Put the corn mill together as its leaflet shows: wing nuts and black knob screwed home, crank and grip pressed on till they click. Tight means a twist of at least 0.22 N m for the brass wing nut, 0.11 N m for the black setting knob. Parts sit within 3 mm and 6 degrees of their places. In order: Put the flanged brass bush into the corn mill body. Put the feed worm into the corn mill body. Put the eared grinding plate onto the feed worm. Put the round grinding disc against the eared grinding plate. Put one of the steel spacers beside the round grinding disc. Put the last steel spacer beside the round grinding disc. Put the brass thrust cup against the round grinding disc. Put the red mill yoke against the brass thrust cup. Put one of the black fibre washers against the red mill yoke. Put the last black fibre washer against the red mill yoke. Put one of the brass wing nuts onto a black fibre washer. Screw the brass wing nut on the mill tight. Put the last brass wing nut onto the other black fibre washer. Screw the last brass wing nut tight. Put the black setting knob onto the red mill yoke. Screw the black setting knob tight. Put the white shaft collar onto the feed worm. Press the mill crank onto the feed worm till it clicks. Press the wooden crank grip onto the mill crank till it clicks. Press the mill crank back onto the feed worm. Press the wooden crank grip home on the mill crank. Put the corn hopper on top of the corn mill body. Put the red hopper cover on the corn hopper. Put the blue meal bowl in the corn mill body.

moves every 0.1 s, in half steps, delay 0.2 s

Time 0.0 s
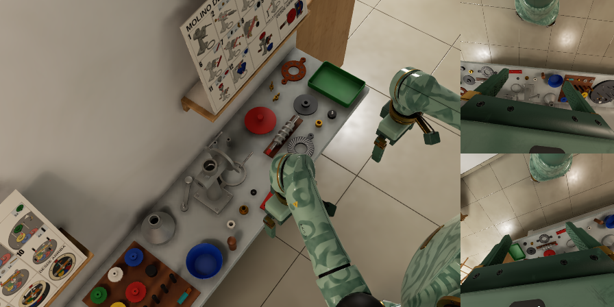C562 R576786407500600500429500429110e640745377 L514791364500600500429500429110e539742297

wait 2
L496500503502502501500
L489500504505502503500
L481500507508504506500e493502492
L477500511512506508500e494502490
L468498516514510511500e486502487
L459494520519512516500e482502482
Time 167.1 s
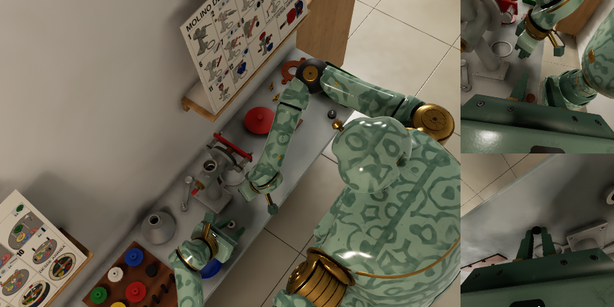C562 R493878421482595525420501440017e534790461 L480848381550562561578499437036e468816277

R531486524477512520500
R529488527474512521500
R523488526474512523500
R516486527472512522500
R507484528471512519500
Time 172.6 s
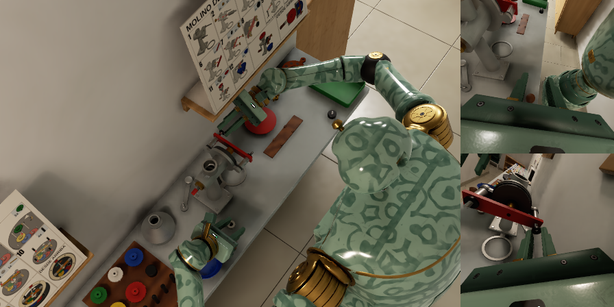C562 R470844451426524437439436547017e583823489 L480848381550562561578499437036e468816277

hold
R495498493
R491498487
R489500486
R492500489
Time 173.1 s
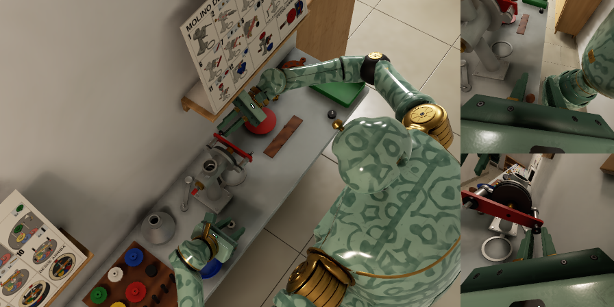C562 R469844450426524437439436547017e582823489 L480848381550562561578499437036e468816277

R495498491
R496498494
hold
hold
hold
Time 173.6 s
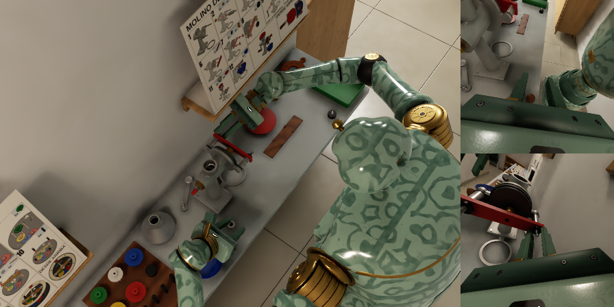C562 R468844448426524437439436547017e581823489 L480848382550562561578499437036e468816277

hold
R501498498497500501512
hold
R501500498500500500500
hold
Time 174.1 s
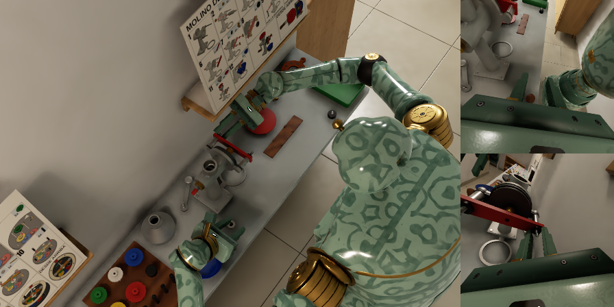C562 R468844448426523437439436548028e581824489 L480848381550562561578499437036e468816277

R500500500
R508500511
R518498522
R524498529
R523498526
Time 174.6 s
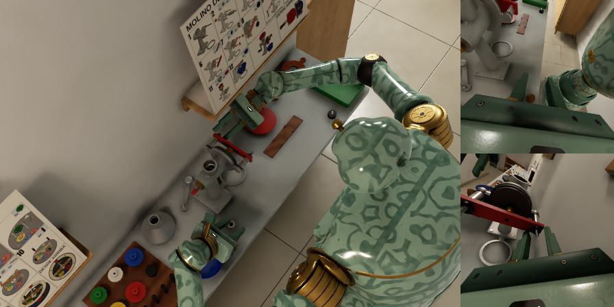C562 R469844450426524437439436547029e583824489 L480848381550562561578499437036e468816277

R515498516
hold
hold
hold
hold
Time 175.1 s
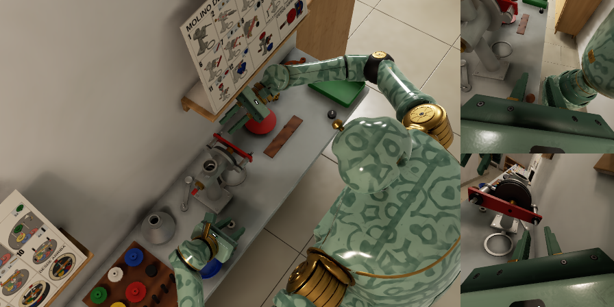C562 R473844454426524437439436547029e586823490 L480848381550562561578499437036e468816277

hold
hold
hold
hold
hold
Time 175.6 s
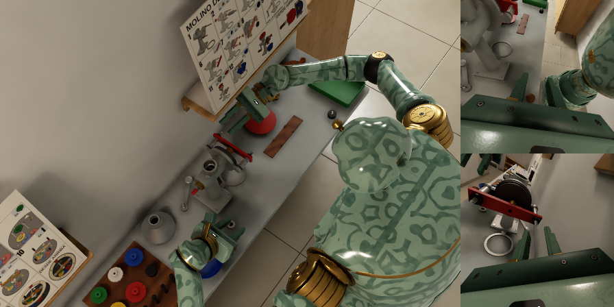C562 R473844454426524437439436547029e586823490 L480848381550562561578499437036e468816277

hold
hold
hold
hold
hold
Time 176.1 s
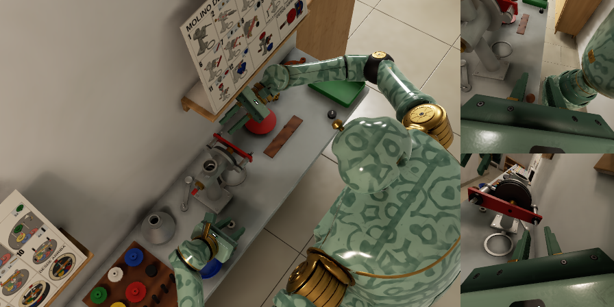C562 R473844454426524437439436547029e586823490 L480848381550562561578499437036e468816277

hold
hold
hold
hold
hold
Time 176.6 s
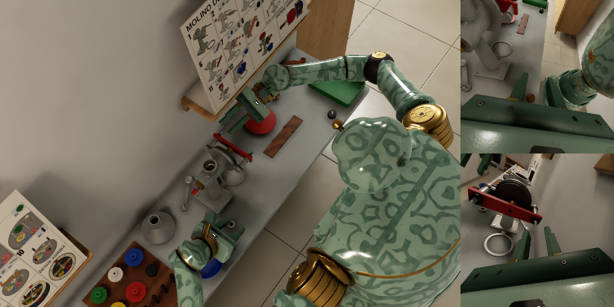C562 R473844454426524437439436547029e586823490 L480848381550562561578499437036e468816277

hold
hold
hold
hold
hold
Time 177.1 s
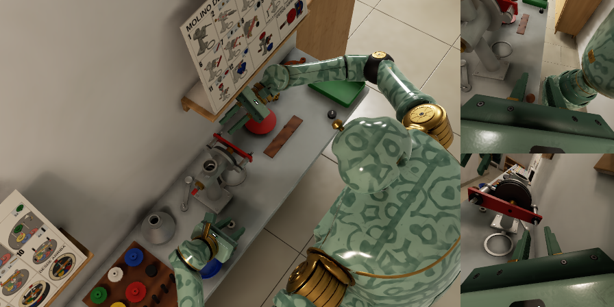C562 R473844454426524437439436547029e586823490 L480848381550562561578499437036e468816277

hold
hold
hold
hold
hold
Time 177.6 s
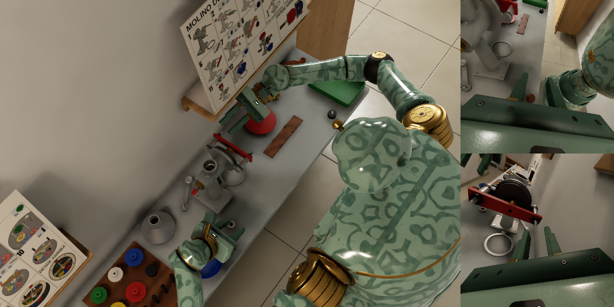C562 R473844454426524437439436547029e586823490 L480848381550562561578499437036e468816277

hold
hold
hold
hold
hold
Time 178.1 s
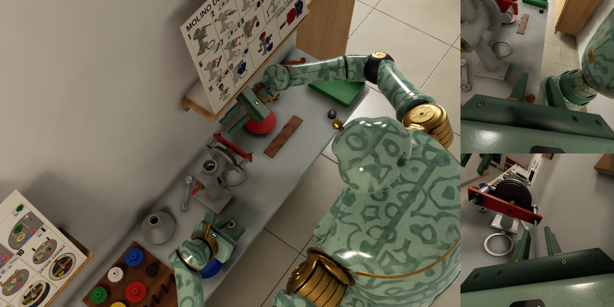C562 R473844454426524437439436547029e586823490 L480848381550562561578499437036e468816277

hold
hold
hold
hold
hold
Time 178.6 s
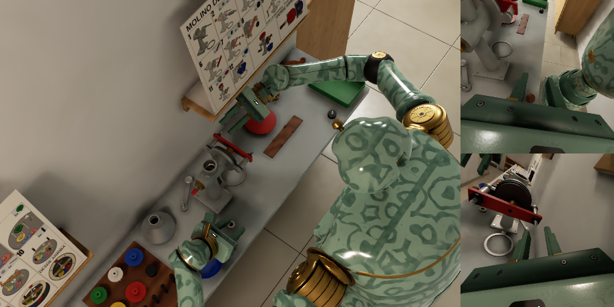C562 R473844454426524437439436547029e586823490 L480848381550562561578499437036e468816277

hold
hold
hold
hold
hold
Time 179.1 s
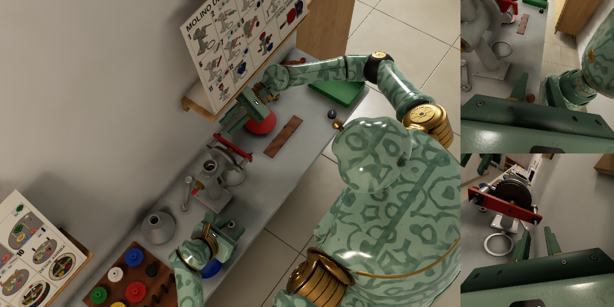C562 R473844454426524437439436547029e586823490 L480848381550562561578499437036e468816277

hold
hold
hold
hold
hold
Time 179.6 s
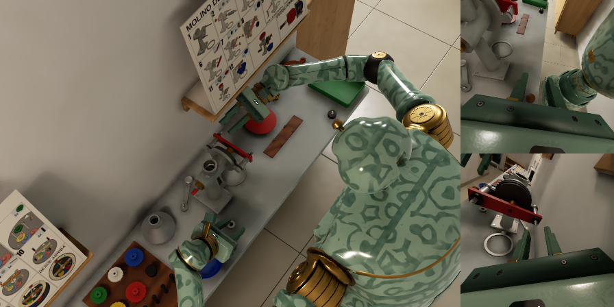C562 R473844454426524437439436547029e586823490 L480848381550562561578499437036e468816277

R509504509500500496500
R517508519501502489500
R531516537501504479500e520464518
R544522552503504470500
R553524561503504466500
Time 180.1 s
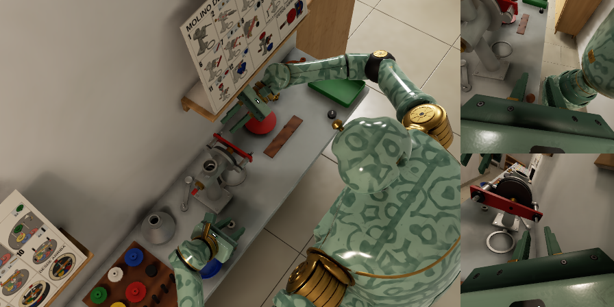C562 R475845457427528438436440548029e588820492 L480848381550562561578499437036e468816277

R557526565503504461500
R557528565503506461500
R556530567503508461500
R556530567505510462500
R558528568507512463500
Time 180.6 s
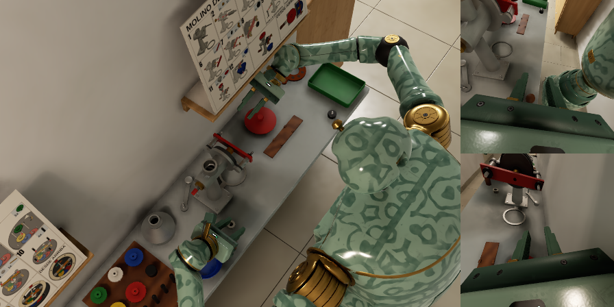C562 R489853474437552442422462550029e595809496 L480848381550562561578499437036e468816277

R558528568507512463500
R557528570508512464500e507468503
R556528567508514466500e503470504
R558528568508514466500
R557528565508514466500
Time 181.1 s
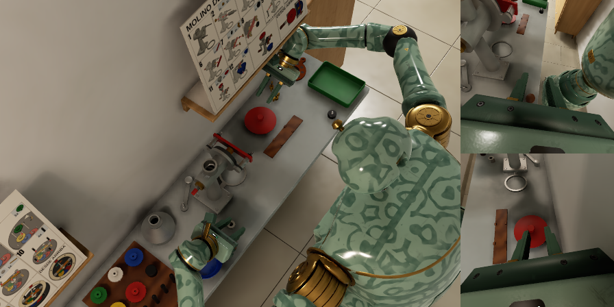C562 R504860493452574453420485558029e598801497 L480848381550562561578499437036e468816277

R549530555508512469500
R525530530505506480500
R504528506502502492500
R496520494502500496500
R498510495
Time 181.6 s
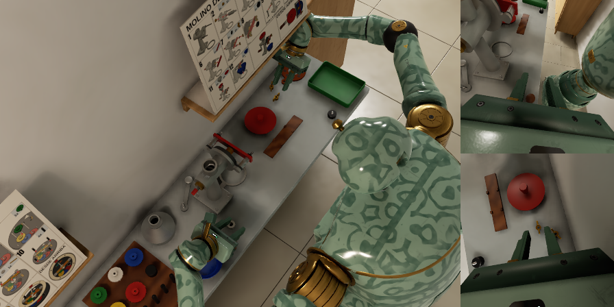C562 R516868507467586461424501565029e596800497 L480848381550562561578499437036e468816277

hold
R500500500
hold
hold
hold
